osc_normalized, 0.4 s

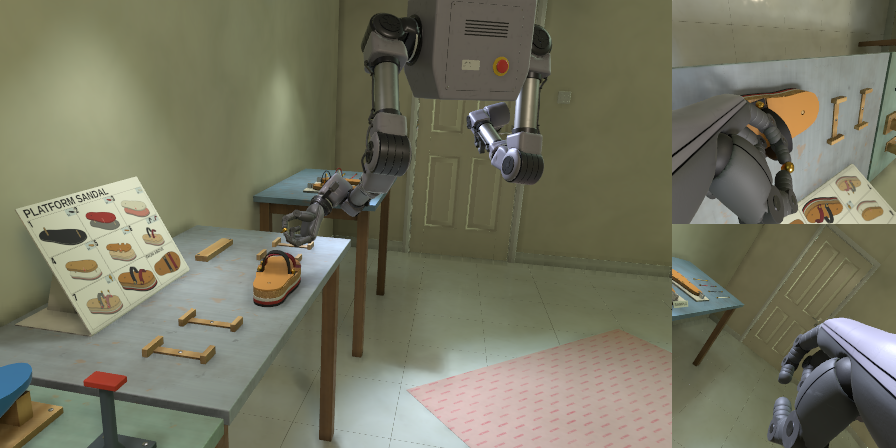R 379 -319 314, 38 -16 -91, 83 -37 41, 5, tips 16 32 108, 22 61 109, 5 44 74, -11 40 66, -27 38 59. L 23 494 147, -18 98 -3, 43 10 90, 0, tips 15 -35 108, 22 -55 110, 5 -43 67, -12 -41 59, -27 -39 54. Base. Camera -1275 765 526, 92 -30 -26, -30 -95 3

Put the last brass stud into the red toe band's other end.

[0.000, 0.000, 0.000, 0.000, 0.000, 0.000, 0.89, 0.000, 0.000, 0.000, 0.000, 0.000, 0.000, 0.000, 0.000, 0.000, 0.000, 0.000, 0.000, 0.000, 0.000, 0.000, -0.012, -0.077, -0.086, -0.169, 0.317, -0.286, 1.00, 0.009, 0.001, 0.006, 0.000, 0.000, 0.000, 0.000, 0.000, 0.006, 0.001, 0.004, 0.009, 0.000, 0.000, 0.000, 0.000, 0.000, 0.000]
